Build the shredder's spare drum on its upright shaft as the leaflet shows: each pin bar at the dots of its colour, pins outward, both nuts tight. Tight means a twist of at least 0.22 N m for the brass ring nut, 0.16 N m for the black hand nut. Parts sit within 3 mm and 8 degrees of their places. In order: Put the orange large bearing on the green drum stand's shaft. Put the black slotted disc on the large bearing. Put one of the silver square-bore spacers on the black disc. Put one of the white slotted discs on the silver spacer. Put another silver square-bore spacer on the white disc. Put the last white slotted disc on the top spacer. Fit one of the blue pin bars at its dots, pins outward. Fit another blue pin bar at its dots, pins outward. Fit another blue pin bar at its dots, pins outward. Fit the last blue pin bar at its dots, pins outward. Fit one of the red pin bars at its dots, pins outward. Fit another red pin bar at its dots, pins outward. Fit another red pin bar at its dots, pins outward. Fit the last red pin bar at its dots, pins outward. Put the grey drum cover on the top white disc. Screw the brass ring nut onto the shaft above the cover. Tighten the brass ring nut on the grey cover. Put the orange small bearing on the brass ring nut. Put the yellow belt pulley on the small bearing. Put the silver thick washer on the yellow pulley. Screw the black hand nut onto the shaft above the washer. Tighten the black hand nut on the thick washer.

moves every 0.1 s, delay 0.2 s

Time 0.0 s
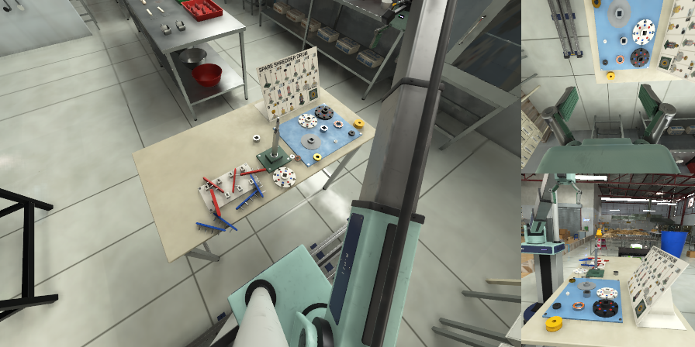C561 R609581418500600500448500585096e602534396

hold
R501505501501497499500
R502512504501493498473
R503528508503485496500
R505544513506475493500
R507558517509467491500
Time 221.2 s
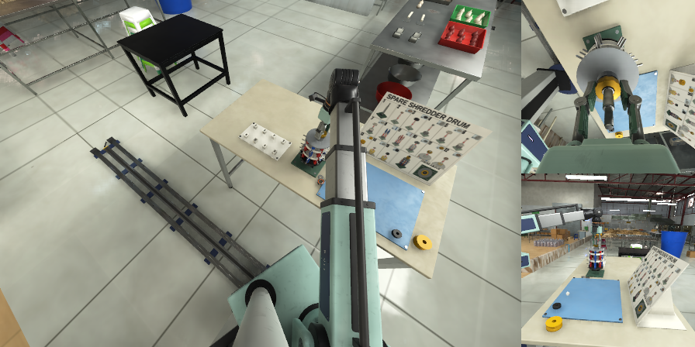C561 R563635377502600500583498556039e559584353

hold
R501500500500509500500
hold
hold
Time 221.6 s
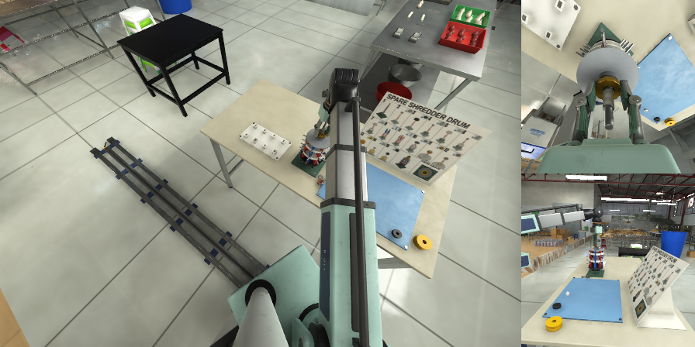C561 R563635377502600499600498507039e559584354

hold
R500500500500500500514
R500500500500495500500
R501500500500476500500
R500500500500453500500
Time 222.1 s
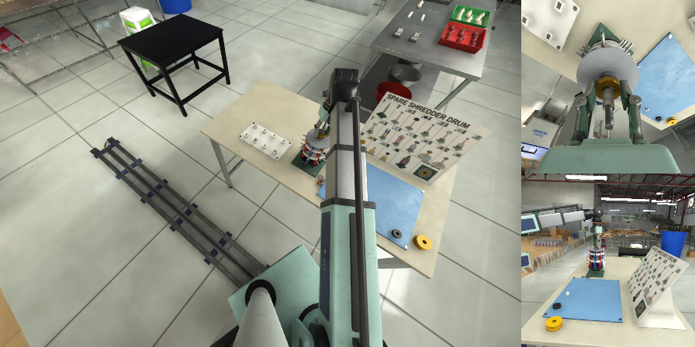C561 R563635377502600499600498506039e559584354

R500500500501437501500
R499500501501430502500
R500500500500429502500
R500500500500428501500
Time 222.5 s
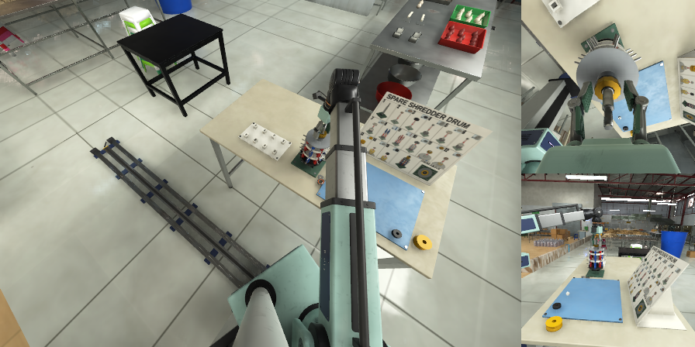C561 R563635377501600500582499557053e559584353

R500500500500428500500
R500500500500428500500
R500500500500428500500
R500500500500428500500
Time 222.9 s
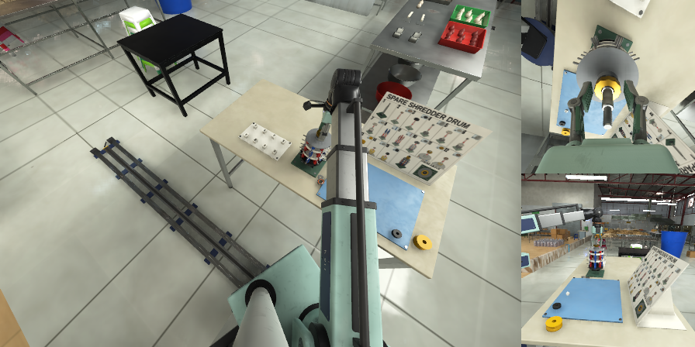C561 R563635377500600501511499599053e560584353

R500500500500429500500
R500500500500429500500
R500500500500428500500
R500500500500428500500
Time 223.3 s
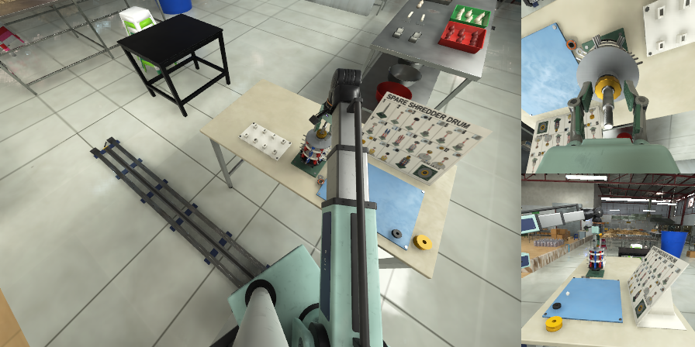C561 R563635377499600500432499573053e560584353

R500500500500428500500
R500500500500428500500
R500500500500428500500
R500500500500428500500
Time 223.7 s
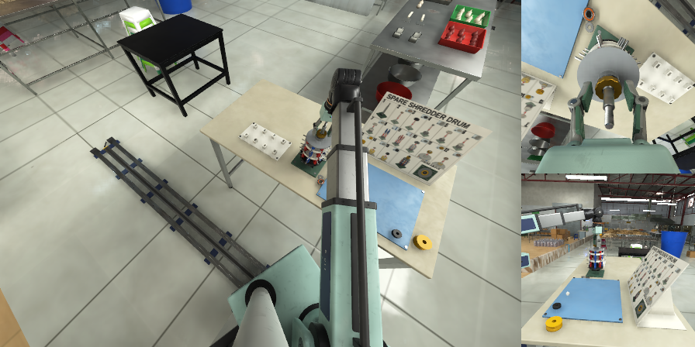C561 R563635377499600500400499497053e560584353

R500500500500429500500
R500500500500429499500
R500500500500428500500
R499500500500432500460
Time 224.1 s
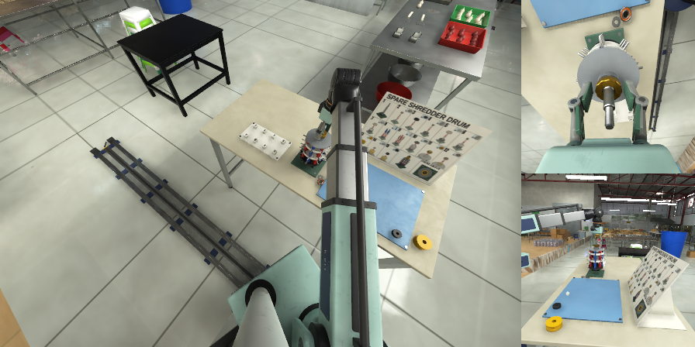C561 R563635377500600499437499422053e560584354

R500500500500452500460
R500500500500475500460
hold
R500500500500503500461
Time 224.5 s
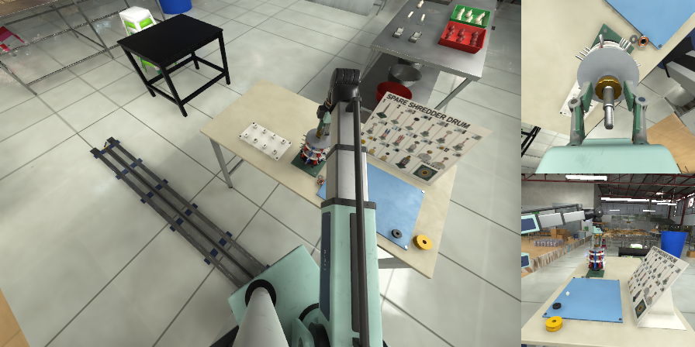C561 R563635377500600499503499400047e560584354

R500500500500524500500
R500500500500547500500
R500500500500563500500
R500500500500570500500
